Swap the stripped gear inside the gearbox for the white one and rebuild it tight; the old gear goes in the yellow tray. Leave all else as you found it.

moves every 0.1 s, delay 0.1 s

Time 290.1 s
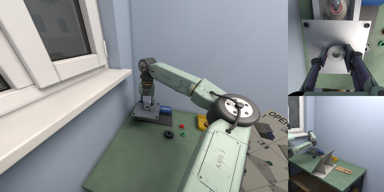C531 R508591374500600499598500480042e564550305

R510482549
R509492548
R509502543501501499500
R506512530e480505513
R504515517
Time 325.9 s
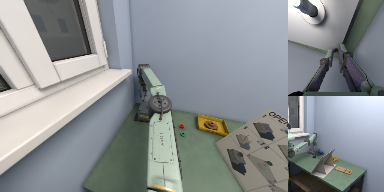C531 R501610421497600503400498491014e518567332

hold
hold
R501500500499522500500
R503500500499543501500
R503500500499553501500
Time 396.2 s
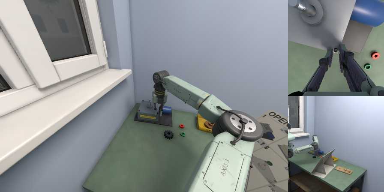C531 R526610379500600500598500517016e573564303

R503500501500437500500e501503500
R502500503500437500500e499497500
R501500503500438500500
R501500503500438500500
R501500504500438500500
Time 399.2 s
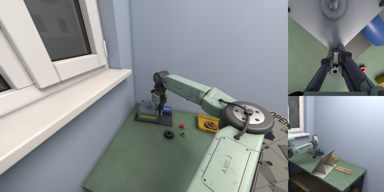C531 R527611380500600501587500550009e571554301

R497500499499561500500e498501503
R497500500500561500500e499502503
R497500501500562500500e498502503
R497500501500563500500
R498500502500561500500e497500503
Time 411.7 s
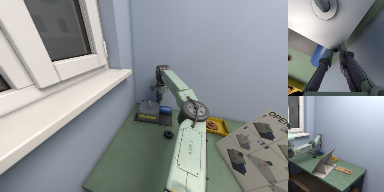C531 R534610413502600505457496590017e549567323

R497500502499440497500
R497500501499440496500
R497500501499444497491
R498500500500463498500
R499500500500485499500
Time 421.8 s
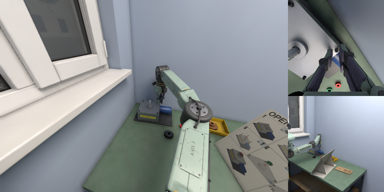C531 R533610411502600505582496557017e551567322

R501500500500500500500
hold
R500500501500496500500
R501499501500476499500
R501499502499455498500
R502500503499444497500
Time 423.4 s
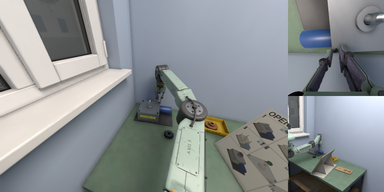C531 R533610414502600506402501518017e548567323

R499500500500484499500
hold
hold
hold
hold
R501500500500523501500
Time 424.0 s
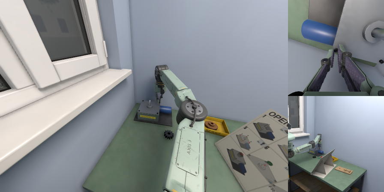C531 R533610414502600506400502494009e548567323

R502500499501547502500
R503500499501559503500e501502500
R503500498501560504500
R502501497501559504500
R502501497501560503500
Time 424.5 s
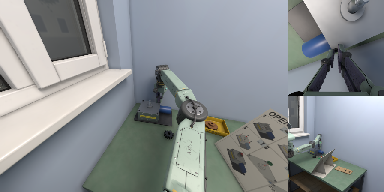C531 R534610414502600506430497572008e548567323

R501501497501559503500
R500501496501561503500
R500501497501559504500
R499501497501560504500
R498501497501559503500
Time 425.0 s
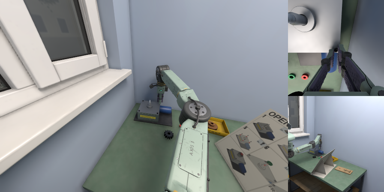C531 R534610412502600505520494598008e550567322

R498501498501555503508
R498501498500537502500
R499501499500515501500
hold
hold
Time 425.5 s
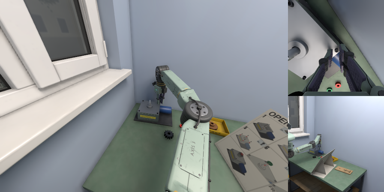C531 R533610411502600505582496557017e551567322

R500499500500500500500
hold
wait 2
R502500501500476499500
R502500502499452498500
R502500503499441497500
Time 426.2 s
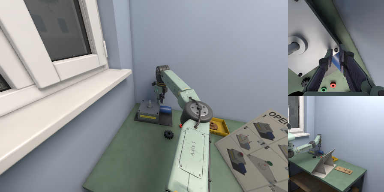C531 R534610411502600505567495574017e551567322

R501500504499441496500
R501500503499441496500
R500500503499441497500
R499500503499440497500
R498500503499441497500
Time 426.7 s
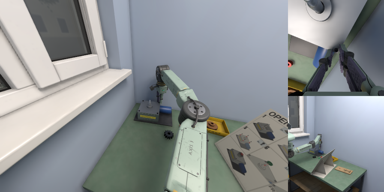C531 R534610413502600505467496594017e549567323

R497500503499441497500
R498500502499441497500
R498500501499442496500
R497500501499444497491
R497500501500464498500
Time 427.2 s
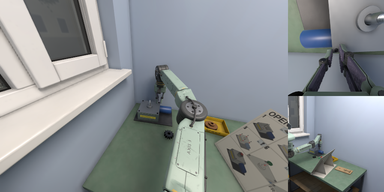C531 R533610414502600506404500527017e548567323

R499500500500484499500
hold
hold
R500500500500500500500
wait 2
R501500499500524501500
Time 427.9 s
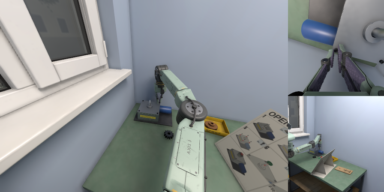C531 R532610414502600506400502494009e548567324

R503500499501547503500e502502500
R503500498501558503500
R503500498501560503500
R502500497501559504500
R502500497501559504500
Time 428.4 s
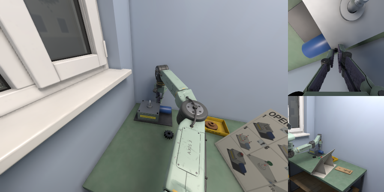C531 R534610414503600506430498572009e548567323

R501500497501560504500
R500500496501560503500
R499501496501560503500
R499501497501561503500
R498501497501560504500e503503500
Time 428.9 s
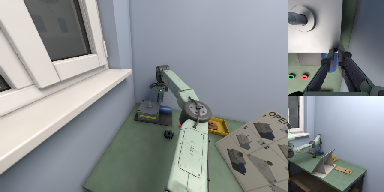C531 R534610412502600506530494595008e550567322

R498501498501556504508
R498501499500537502500
R499501499500515501500
hold
hold
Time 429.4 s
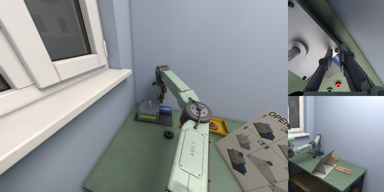C531 R533610411502600505582496557017e551568322

hold
hold
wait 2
R501500501500476498500
R502500503499453497500
R502499503499441497500
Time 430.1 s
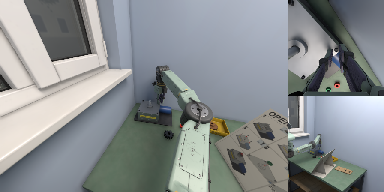C531 R534610411502600505575495566017e552568322

R501499503499440497500
R501499503499439497500
R500500503499440496500
R499500503499441496500
R498500503499440497500
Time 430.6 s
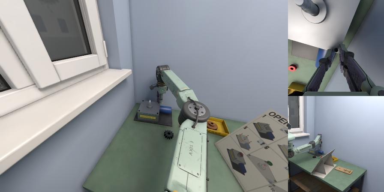C531 R534610413502600505479495598017e550567323

R498500503499441497500
R497500502499440497500
R497500501499442497500
R497500501499445497491
R498500501499463498500
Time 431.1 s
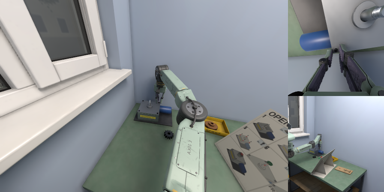C531 R533610414502600506404500528017e548567324

R499500500500484499500
hold
hold
R500500500
hold
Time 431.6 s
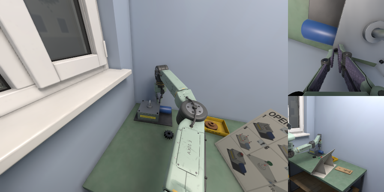C531 R532610414502600506400502494009e548568323

hold
R501500500500524501500
R502500499501547502500
R503500499501558503500
R503500498501559504500
R502500497501560504500
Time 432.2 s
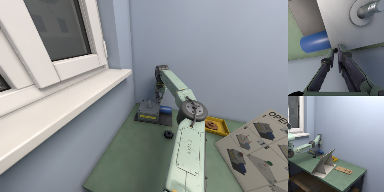C531 R533610414502600506417499555009e548567323

R502500497501560503500
R501501497501560503500e503503500
R500501497501559503500
R500501496501560504500
R499501497501560504500
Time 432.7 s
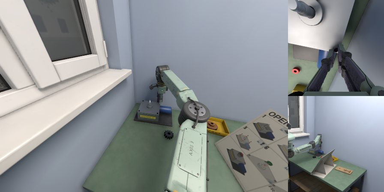C531 R534610413502600505509494599009e550568323

R498501497501559503500
R498501498501555503508
R498501498501537502500
R499501499500516501500
hold
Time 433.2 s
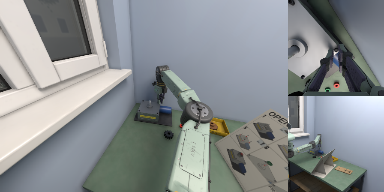C531 R533610411502600505581495558015e552567322

hold
R500500500500500500500
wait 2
R501500501500476499500
R502500503499452498500
R502500503499442497500
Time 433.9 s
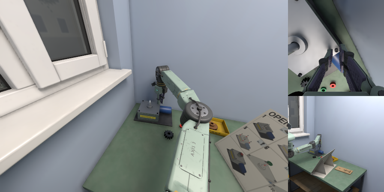C531 R533610411502600505574495567017e551568322

R501500503499441496500
R501500503499440496500
R500500503499440497500
R499500503499441497500
R498499503499441497500
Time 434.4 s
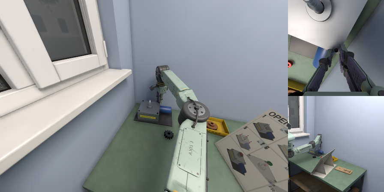C531 R534610413502600505478495597017e549568323

R498499503499440497500
R498500502499441497500
R497500501499441497500
R497500501499443497491
R498500501500464498500
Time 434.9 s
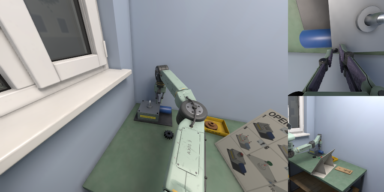C531 R533610414502600506401501517017e548568324

R499500500500485499500
hold
hold
hold
hold
R501500500500524501500
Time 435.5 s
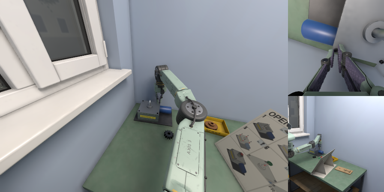C531 R532610414502600506400502494009e548567324

R503500499501548502500
R503500498501559503500
R503500498501560504500
R502500497501559504500e504504499
R502501497501561503500
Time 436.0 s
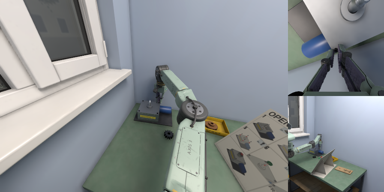C531 R534610414502600506430497572009e548567323

R501501497501560503500
R501501497501560503500
R500501497501560504500
R499501497501559504500
R498501497501560503500
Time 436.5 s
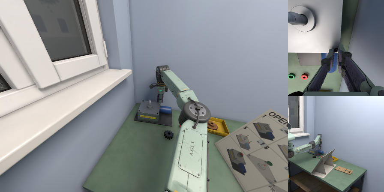C531 R534610412502600505530494595008e550568322

R498501497501555503508
R499501498501538502500
R499501499500515501500
hold
hold
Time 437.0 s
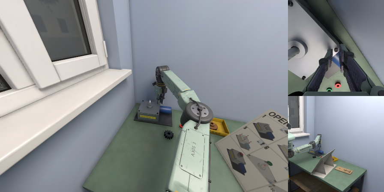C531 R533610411502600505582496557017e552568322

R500500501500500500500
hold
hold
R502500501500476499500
R503500502499452498500
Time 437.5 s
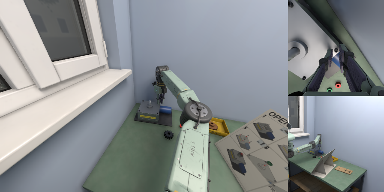C531 R533610411502600505582496557017e551568322

R502500502499442497500
R501500503499442497500
R500500503499440496500
R500500503499440496500
R499500503499440497500
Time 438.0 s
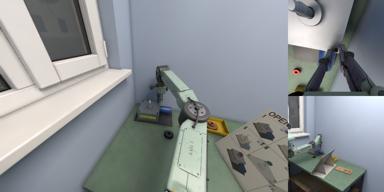C531 R534610413502600505489495599017e550568323

R498500503499441497500
R497500503499441497500
R497500502499440497500
R498500501499441497500
R497500501499444497491
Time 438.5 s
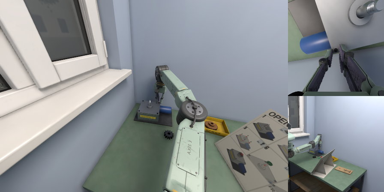C531 R533610414502600506408500538017e548568324

R498500501499463498500
R499500500500484499500
hold
hold
R501500500500524501500
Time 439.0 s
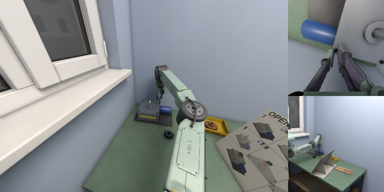C531 R532610414502600506400502494009e548568324

R503500499501548503500
R503500499501558503500
R503500498501560503500
R502501498501560503500
R502501497501560504500e504503499
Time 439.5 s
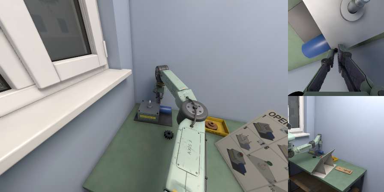C531 R534610414502600506430498571008e548567323

R501501497501561504500
R501501497501560503500
R500501497501560503500
R499501497501559503500
R498501497501559503500
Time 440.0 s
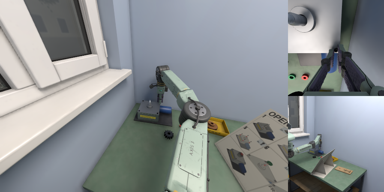C531 R534610412502600505531494595008e550568322

R498501497501555503508
R499501498501536502500
R499501499500516501500
hold
hold
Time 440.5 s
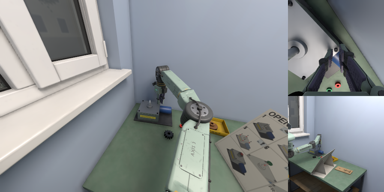C531 R534610411502600505582495557016e551567322

hold
R501501502500476499500
R502501503499453498500
R503501503499442497500
R502500503499441497500
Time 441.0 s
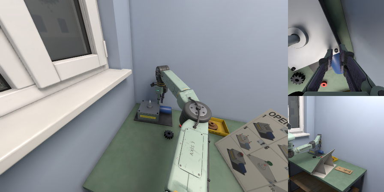C531 R534610412502600505550495586017e551567322

R501500503499441497500
R500500503499440497500
R499500503499441497500
R498500503500441496500
R498500503500441496500
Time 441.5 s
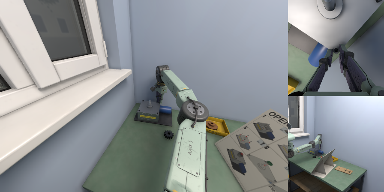C531 R534610413502600505449497586017e549567323

R498500502499440497500
R497500502498441497500
R497500501499444497491
R498500500500464498500
R500501500500485499500
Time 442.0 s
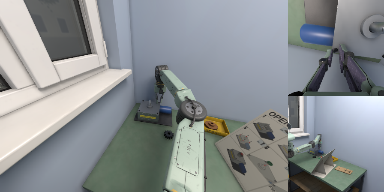C531 R533610414502600506400501508017e548567324

R500501500
hold
hold
hold
R500500500
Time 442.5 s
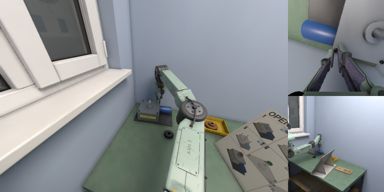C531 R532610414502600506400502495009e548567324

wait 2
R501500500500523501500
R502500500501547503500
R503500499501560503500
R503500498501559503500e503503499
R502501497501560503500
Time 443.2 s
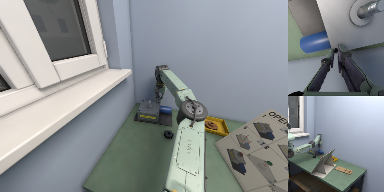C531 R533610414502600506417499555008e548567323

R502501497501559503500
R501501497501559503500
R500501497501559503500
R500501496501561504500
R499501497501559504500
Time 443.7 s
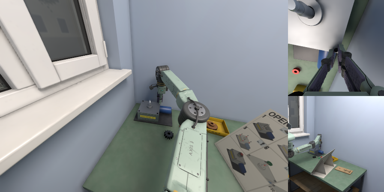C531 R534610413503600505509495599008e550568323

R498501497501559503500
R498501497501556503508
R498501498501536502500
R499501499500516501500
hold
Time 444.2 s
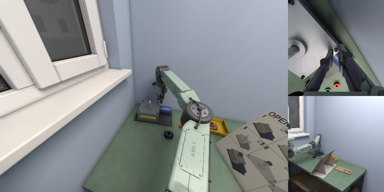C531 R533611411502600505581495558015e552568322

hold
hold
hold
R501500502500477499500
R502500503499454498500
R502500503499443497500
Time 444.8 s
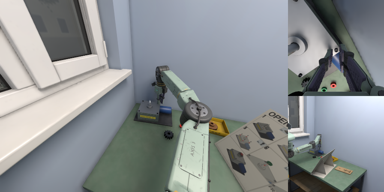C531 R534610412502600505569495573017e551568322

R502500503499442497500
R501500503500441497500
R500500503499442497500
R499500503499443496500
R498500503499443497500
